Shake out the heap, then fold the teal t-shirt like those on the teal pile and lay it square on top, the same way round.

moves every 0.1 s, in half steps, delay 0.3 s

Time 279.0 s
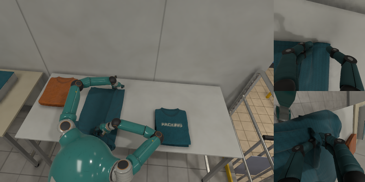C548 R431810419430571506433431528000t500493646i512505648m488505647e543777392 L466816545518587546598483493036t500527645i512474647m488474647e396744479

R477514498500500510500
R482518497501500508500
R490520497501500506500e498516496
R495524496
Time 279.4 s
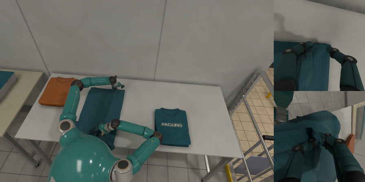C548 R428812419426567506436428528000t500493646i512505648m488505647e541782392 L466816545518587546598483493036t500527645i512474647m488474647e396744479

R497526498500500497500
R497524498
R498520499500500497500
hold
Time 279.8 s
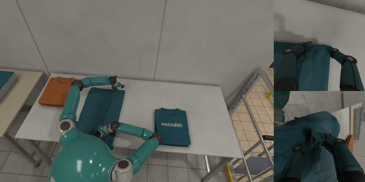C548 R426816418424565506439426528000t500493646i512505648m488505647e540785392 L466816545518587546598483493036t500527645i512474647m488474647e396744479

hold
hold
hold
R500498500501498496500t500528482i500476486m500478488
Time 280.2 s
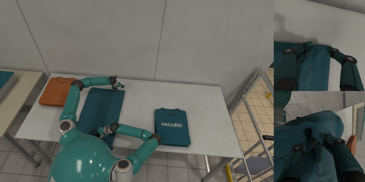C548 R425820418426567506437427528000t500493646i512505648m488505647e540786392 L466816545518587546598484493036t500527645i512474647m488474647e396744479

R502496501500498490500t500515491i500489493m500491494
R499498502500500493500t500496498i500506498m500506499
Rt500488500i500513499m500512500
Rt500486500i500514499m500513500
Rt500489501
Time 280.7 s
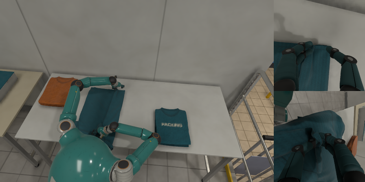C548 R426819418428569505434430527000t500493646i512505648m488506647e539784393 L466816545518587546598484493036t500527645i512474647m488474647e396744479

Rt500496500i500504500m500504500
hold
Rt500504499i500499500m500497499
Rt500509497i500495499m500493498
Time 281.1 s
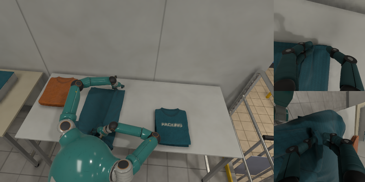C548 R425819418429570506434430527022t500480645i512519646m488518646e538784394 L466816545518587546598484493036t500527645i512474647m488474647e396744479

Rt500513495i500491497m500490497
R503498500t500498501i500500501m500502501
R510486500500498493500
R517474500501498486500i500505502
R526464502502496480500
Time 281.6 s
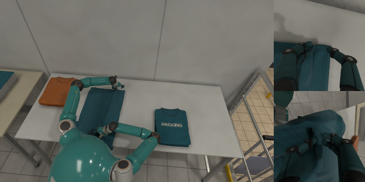C548 R425819418429570506434430527006t500489642i512513644m488512644e539784394 L466816545518587546598483493036t500527645i512474647m488474647e396744479

R533462502502496474500
R536470504501494471500
R535484506501492471500
R534492507501490471500
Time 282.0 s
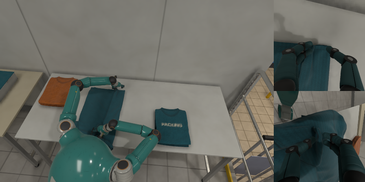C548 R429815418435576505427436526019t500482645i512518647m488518646e539776396 L466816545518587546598483493036t500527645i512474647m488474647e396744479

R533496509501490471500
R532496511503490472500
R532496511503490472500
R531496512501490471500
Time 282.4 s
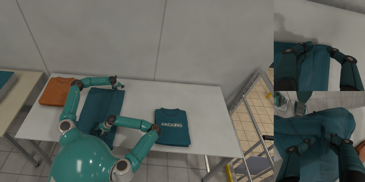C548 R438810419455589502412456520019t500481645i512518647m488518647e536761399 L466816545518587546598484493036t500527645i512474647m488474647e396744479

R529498514501490471500
R525498513502492477500
R520498510501494481500e486472505
R511500505
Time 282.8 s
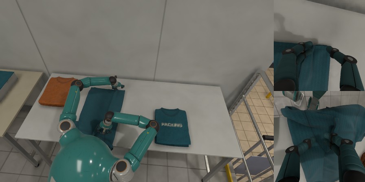C548 R446810422475597501404475512020t500481645i512518647m488518647e531753402 L466816545518587546598484493036t500527645i512474647m488474647e396744479

hold
L500500500
hold
R498500499t500496500i500503500m500503500
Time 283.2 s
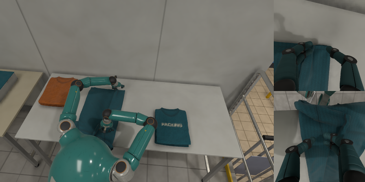C548 R449810423486599501401486508020t500481645i512518647m488518647e529750402 L466816545518587546598483493036t500527645i512474647m488474647e396744479

R486502499500504497500t500490500i500510500m500510500
R470502503500508493500t500490500
R456504505500514490500
R449506505499518487500
R448508504499520487500
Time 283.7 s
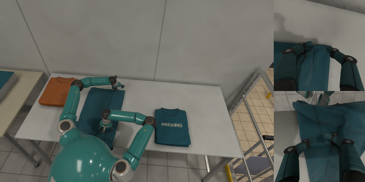C548 R446810424488599501401488511034t500474645i512525647m488525647e525749405 L466816545518587546598484493036t500527645i512474647m488474647e396744479

R449510505499518487500
R455518504499516492500
R459526502499514494500
R467536501501510498500e461508509
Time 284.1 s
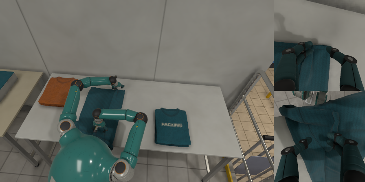C548 R436811424497600501403497524040t500471645i512528647m488528647e513747409 L466816545518587546598484493036t500527645i512474647m488474647e396744479

R477544501502506501500
R490540500500504500500
R499534502500502500500
R500520500
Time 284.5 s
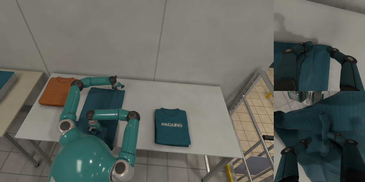C548 R428819425500600500405500533040t500471645i512528647m488528647e500749413 L466816545518587546598484493036t500527645i512474647m488474647e396744479

hold
hold
hold
Rt500503500i500496500m500497500
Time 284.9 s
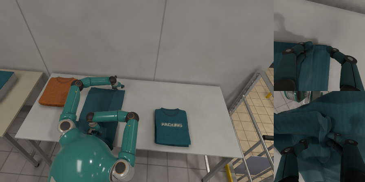C548 R427824425500600500406500534040t500471645i512528647m488528647e499752413 L466816545518587546598484493036t500527645i512474647m488474647e396744479

R503500500t500505500i500495500m500495500
R506500499i500495500
R506500499t500505500i500495500m500495500
R506498499t500505500i500495500m500495500
R506498499t500505500i500495500m500495500
